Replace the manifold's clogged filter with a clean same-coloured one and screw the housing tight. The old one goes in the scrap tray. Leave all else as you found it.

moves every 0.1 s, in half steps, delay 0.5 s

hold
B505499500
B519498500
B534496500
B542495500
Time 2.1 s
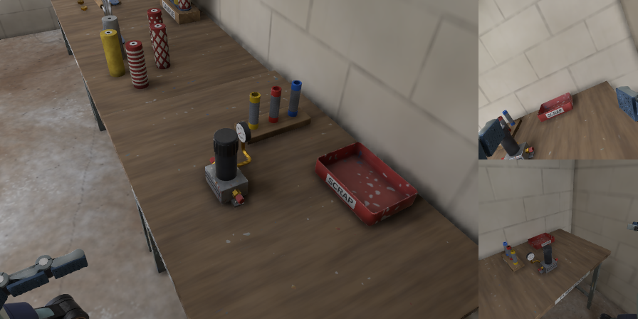C543 R472594290582507556554520418138e394515295

B541495500
B530496499
B513498499
hold
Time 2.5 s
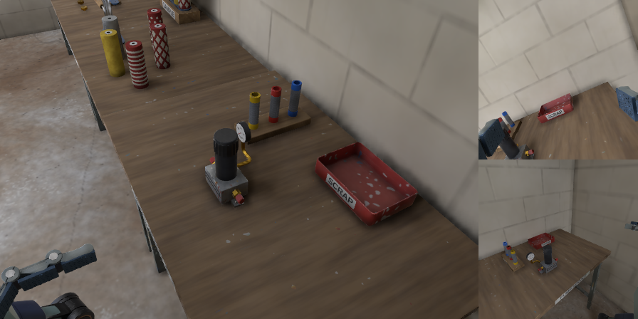C543 R476594293582507556554520418138e396515297

hold
hold
hold
hold
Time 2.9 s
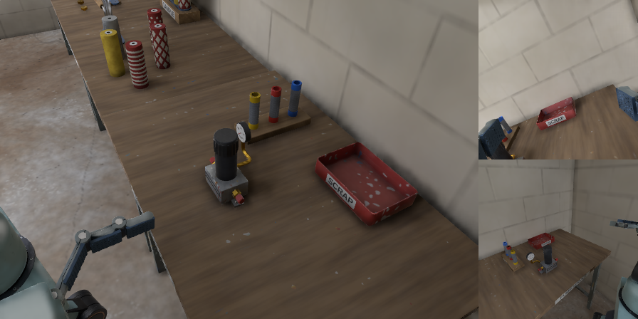C543 R489594303582508556554520418138e409515308

hold
R501500502
R501502509502496503500
R503506518502490506500
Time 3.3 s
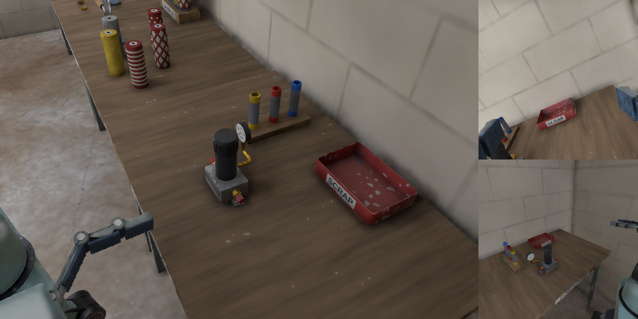C543 R488594303582507556554520418138e410515308

R505510525502486511500
R506512533505484514500
R505516543504480517500
R504518548504476519500
R503520554503472525500e522502507
R499524559502470528500e524502510
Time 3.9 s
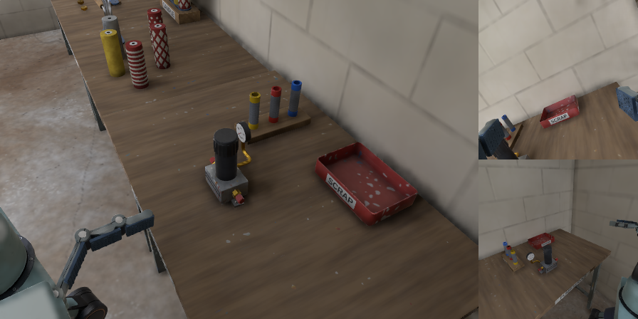C543 R488594305580509559556522420138e410515308

R497528563499468530500e524502510
R494530562496468532500e524502510
R493530563492468535500e525500515
R490532563489468537500e526502516
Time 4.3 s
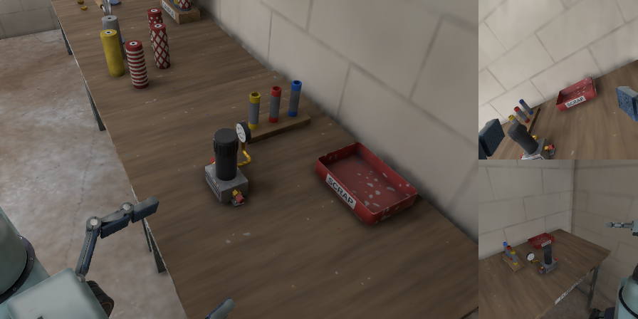C543 R489597314569516571564532430138e413515308

R487534562485466537500e528502520
R488536560479468536500e528504522
R488534557473470535500e525502526
R489534551469472533500e525502529
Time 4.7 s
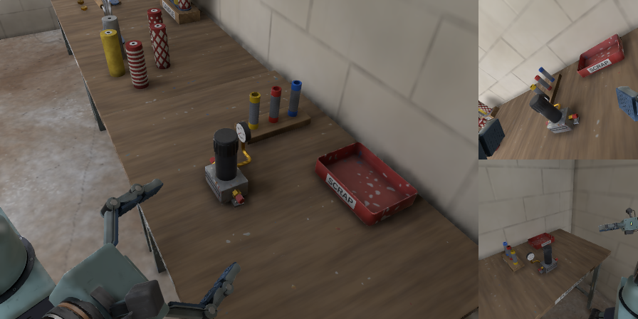C543 R489603327544530585570548447138e418516310

R492532549466474528500e526504533
R496530547463476523500e522504536
R500526546460478520500e519504538
R506524544459482514500e517504539
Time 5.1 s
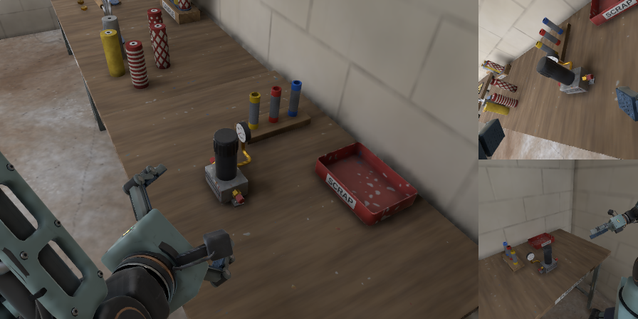C543 R486611341511548587566562458138e425516314

R512520545458486510500e514504541
R517514546461488503500e510504542
R521510551462488497500e506504544
R523506555463490492500e503502544
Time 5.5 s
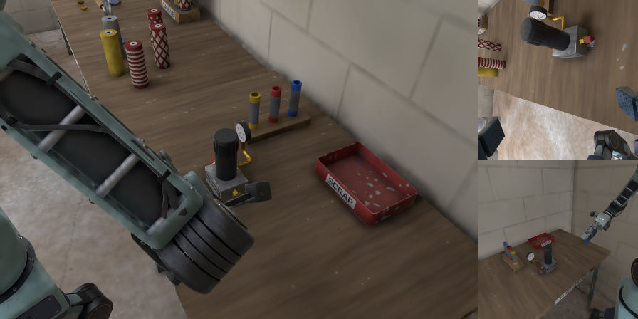C543 R485618352481567572561565455138e430517321

R523502557468494488500e498502540
R525498561473496485500e496502539
R523494562476496483500
R520490564479496480500
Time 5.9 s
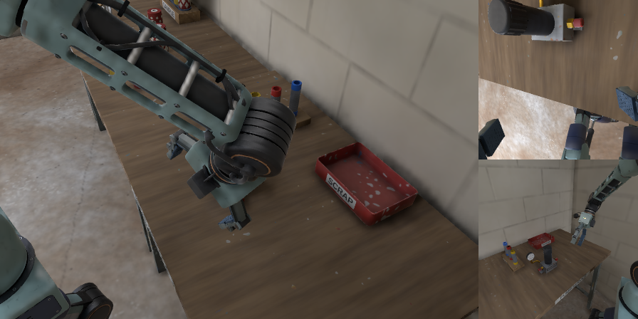C543 R487623363468584545562554443138e434518330

R517488564482496481500
R516486562486498480500
R511488558490498482500
R508488553494498485500
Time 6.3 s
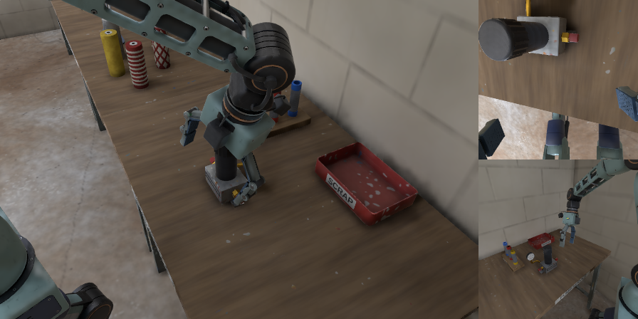C543 R492623376473594520569533436138e434519340

R506488547495500486500
R505488538496500488500
R503492529499500491500
R502494520499500496500
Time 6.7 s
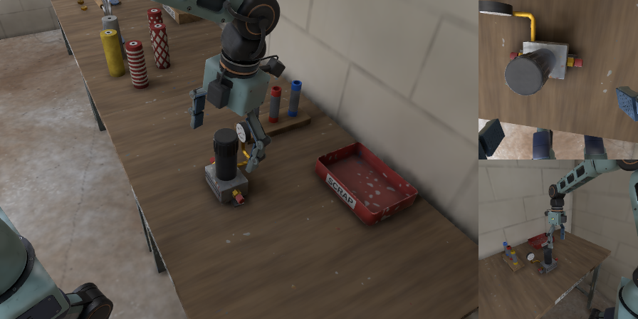C543 R496621390487599505574513434138e433520347

R501496512
hold
hold
R500504500501498497460
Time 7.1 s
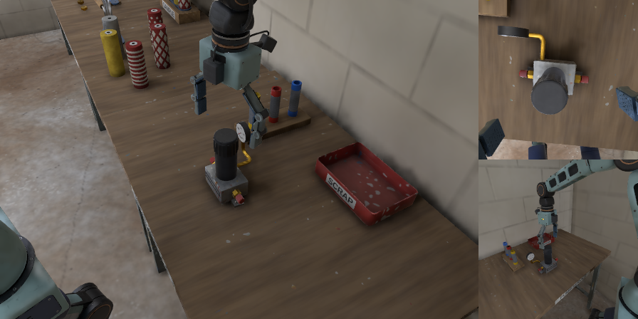C543 R498618400497600500575502434138e431520351

R497522499501498497460
R494542499500500500460
R496552498500500500460
R496550498500500500460
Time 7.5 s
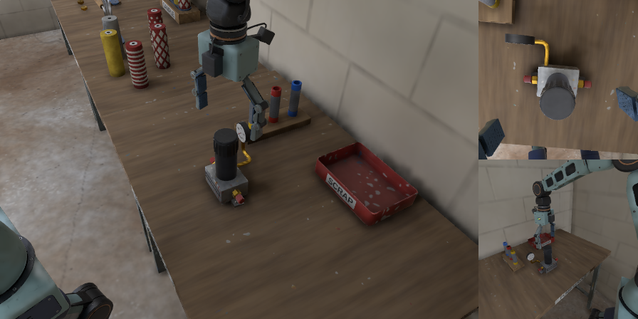C543 R498617403499600500575500434138e431520352

R496540498500500500471
R497528499
R500512500
hold
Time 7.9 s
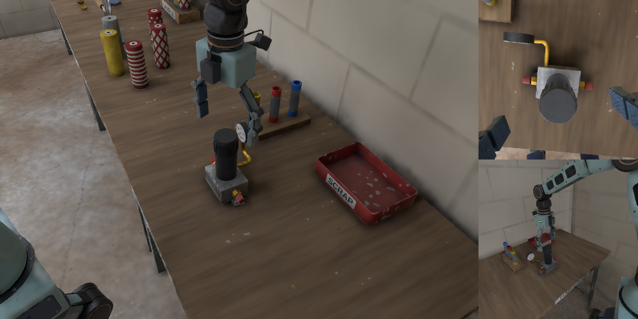C543 R497622403500600500576500435121e431521353

R500500500
R500500500500500500460
R500500500500500500460
R500500500500500500464
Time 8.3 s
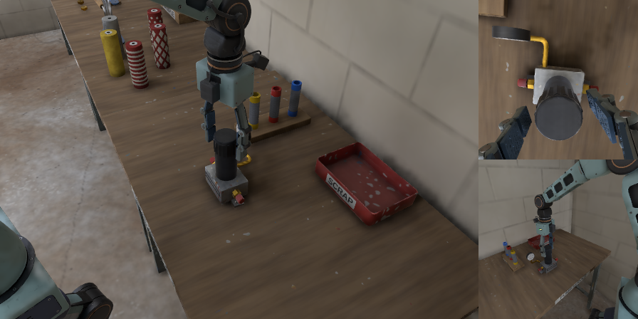C543 R496631403500600500576500435078e433522355

hold
hold
hold
hold
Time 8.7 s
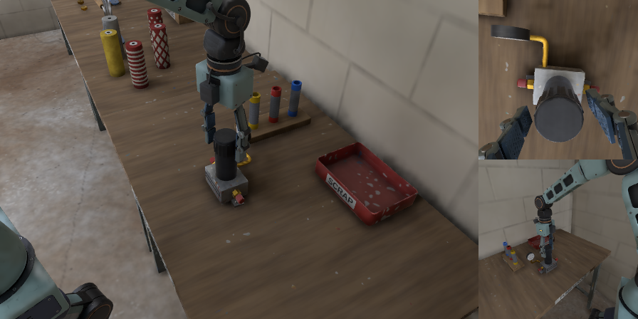C543 R496631403500600500576500435072e433522355

hold
R500500500500482500500
R500500500500460500500
R498500501500436500500
R498500501500420500500
R498500501500406500500
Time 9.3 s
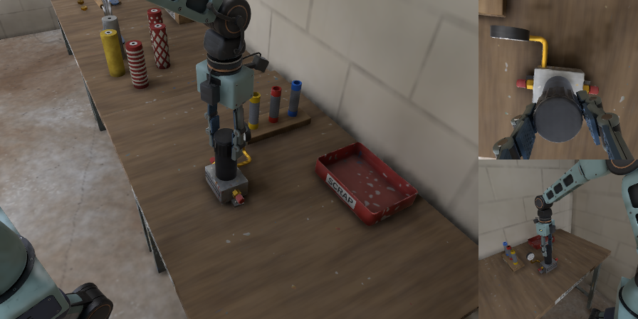C543 R497631403500600500576500435053e433522355

R498500501500396500500
R498498501498390501500
R498498501498392501500
R498498501499392503500
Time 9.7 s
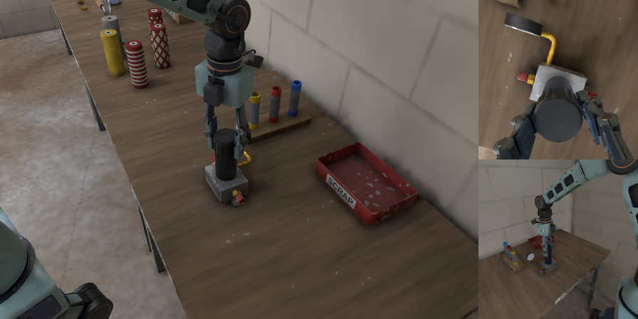C543 R497631403500600500591500458053e434522354

R498498501499390503500
R498498501499390503500
R497498499498390501500e517504483
R497498499498392501500
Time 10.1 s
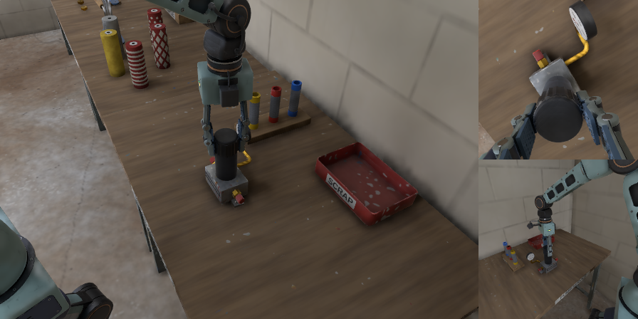C543 R497631403501600500595499532053e436522352

R497498499498392501500
R497498499498392501500
R499498498498392501500
R499498498498390501500
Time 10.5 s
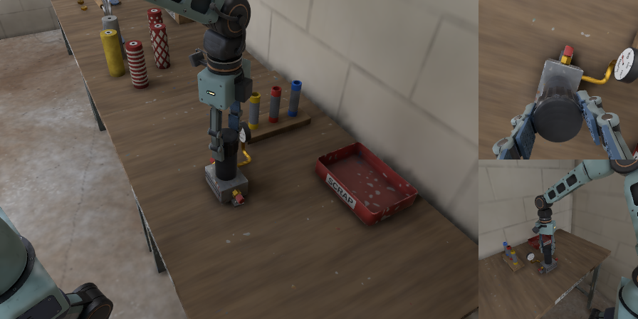C543 R497631403501600500540499592053e438522349

R499498498497390499500e521508481
R499498498497390499500
R499498498497392499500
R499498498498392501500
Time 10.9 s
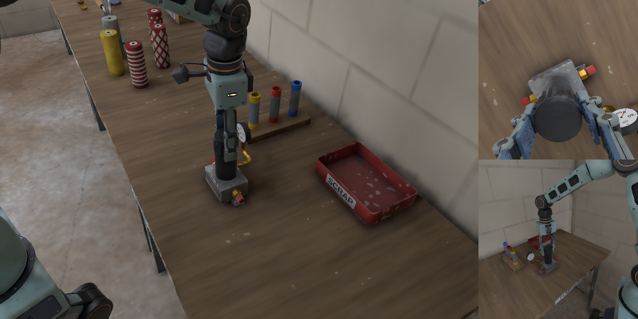C543 R497631403501600501461499592053e441523345

R501498497500390500500
R501498497500392500500
R501498497498392501500e525512476
R501498497498390501500
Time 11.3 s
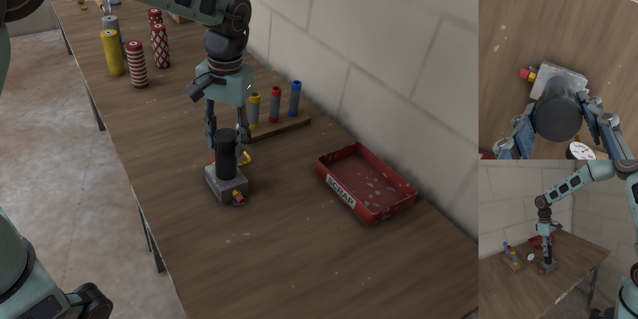C543 R497631403500600501409500542053e445524341

R501498497498392501500
R502498496498392501500
R503498498498392501500e532524473
R503498498498392501500
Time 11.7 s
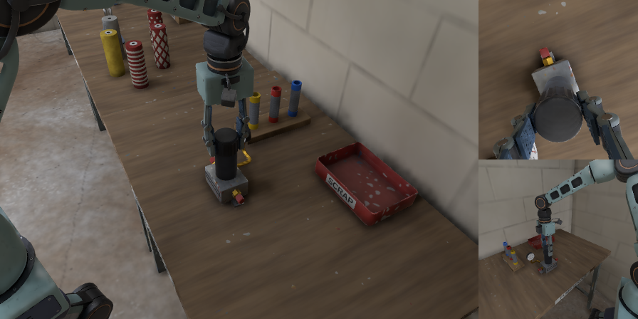C543 R496631403500600500407500462053e448526337

R503498498498392501500
R503498498497392499500
R503498498497400499500
R502498499499440498500
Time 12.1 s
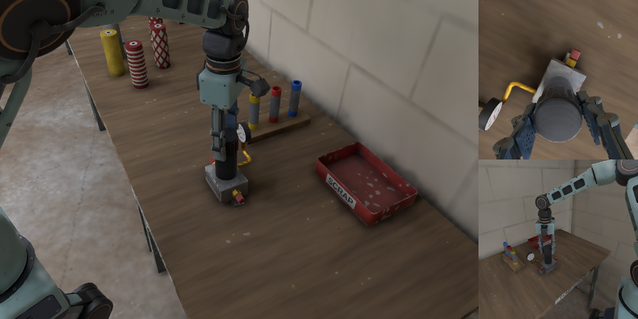C543 R496631403501600501475501403053e453529332

R502498499499480498500
hold
hold
R500500500500500500500
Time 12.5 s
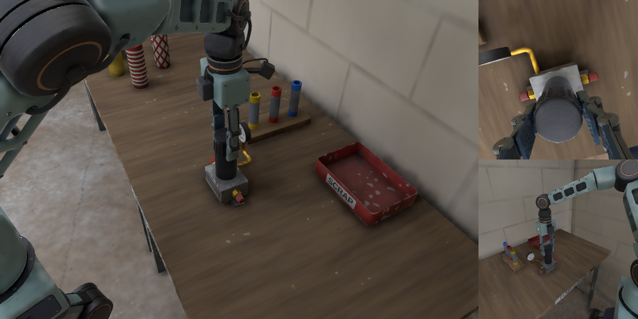C543 R496631403500600501555501417053e461535326

hold
hold
hold
R500500500500500500511
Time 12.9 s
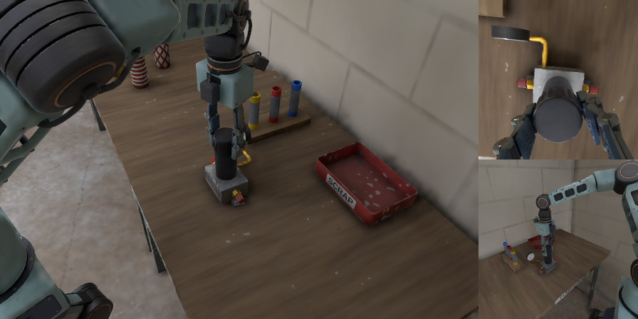C543 R496631403500600501576501435053e463537324

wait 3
R500500500500504500500
R500500500499538498500
R500500500499580498500
R498498501500602500500
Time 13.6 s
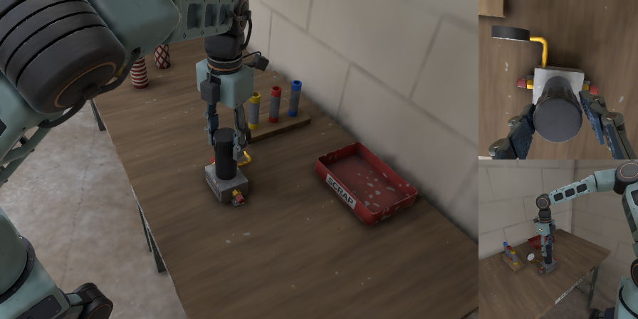C543 R496631403500600501576501435059e463537324

R500500500502608499500
R500500500502608499500
R498500501500608500500
R498500501500608500500e477484523
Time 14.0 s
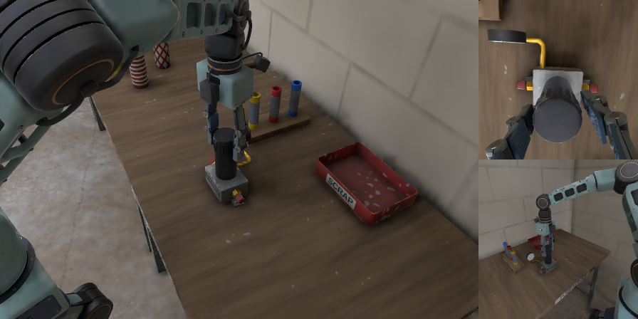C543 R496631403500600500568500426064e462536326

R498500501500606500500
R499500498502606499500
R500500500501608497500
R500500500500608500500
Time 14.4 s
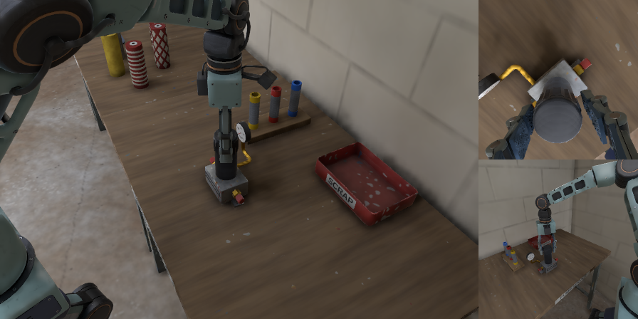C543 R496631403500600500505500400064e455530331

R499500503500608500500
R500500500500608500500e486494515
R499498498500606500500
R501500497500606500500
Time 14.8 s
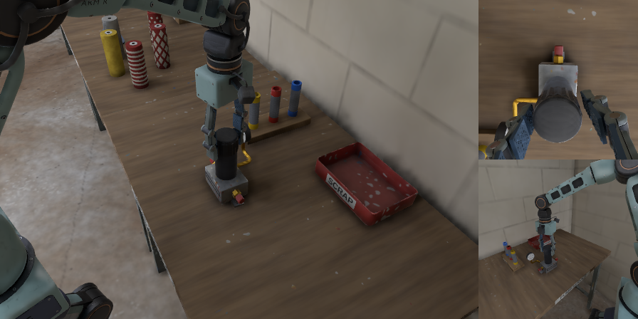C543 R496631403500600500423500436064e449526336

R499500503500608500500
R499500503502608499500
R500500500501608497500
R499500498500608500500
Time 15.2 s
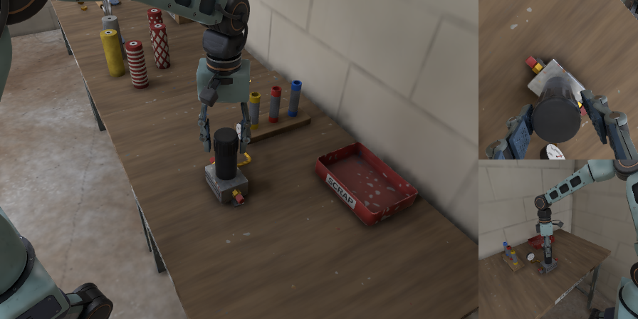C543 R496631403500600500401500513064e445524341

R500500500500606500500
R500500500500608500500
R500500500500608500500e492498510
R500500500500606500500
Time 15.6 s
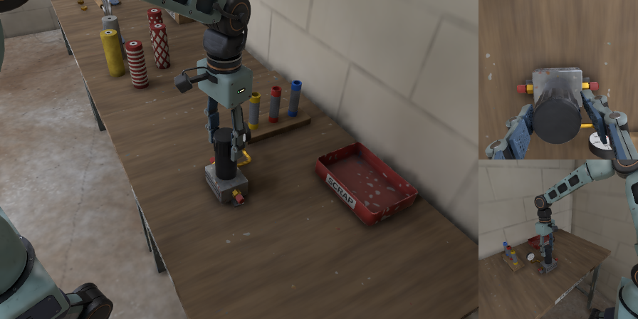C543 R496631403500600500434500575064e441523345

R500500500500608500500
R498500501500608500500
R500500500500608500500
R500500500499608498500
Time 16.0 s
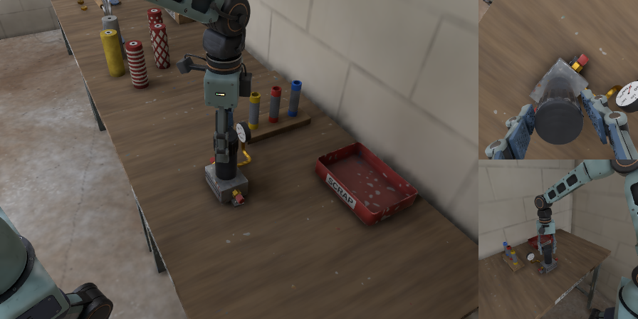C543 R496631403500600500521500598064e438522349

R500500500499608498500
R500500500500606500500
R500500500502604499500e493500507
R500500500500582500500
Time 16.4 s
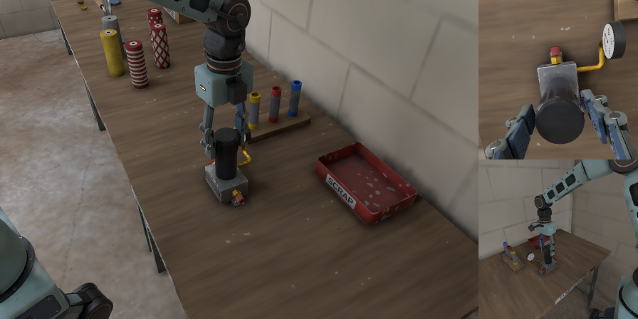C543 R496631403500600500585500552064e436522351

R500500500500554500500
R500500500500538500500
R499502498500534500500e483502521
R498502501500534500500
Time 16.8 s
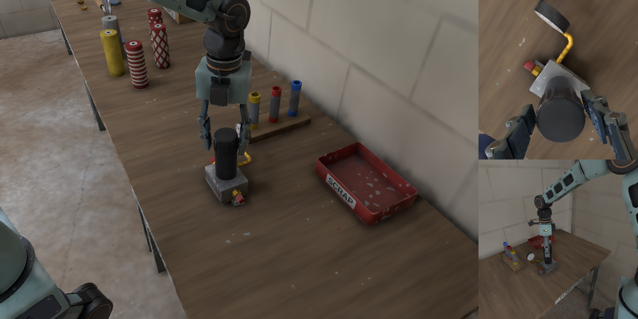C543 R496631403500600500596500473064e433522355

R497502502498534501500
R500498500500524500500
hold
R503500498499502498500
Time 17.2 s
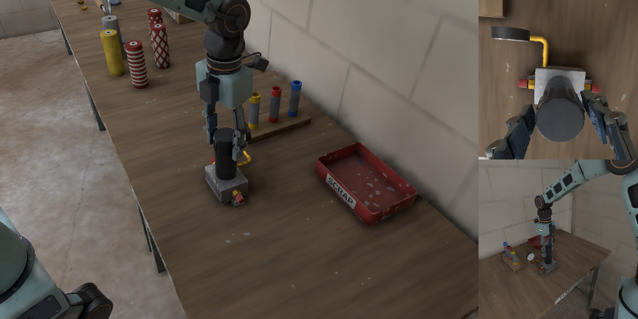C543 R496631403500600500574500433064e432522356

R500502500500500500473
R498500501500500500500
hold
hold
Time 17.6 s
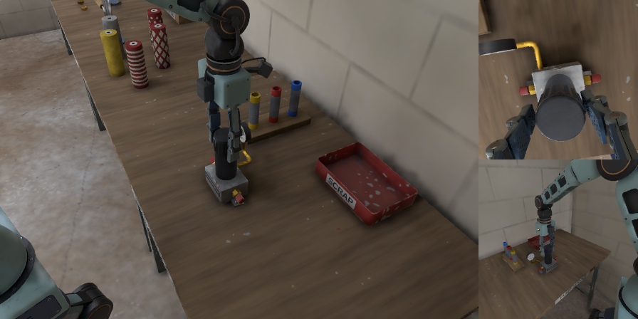C543 R496631403500600500554500416064e426523365

hold
R498500504500470500500
R498500504500426500500
R498500504500400500500
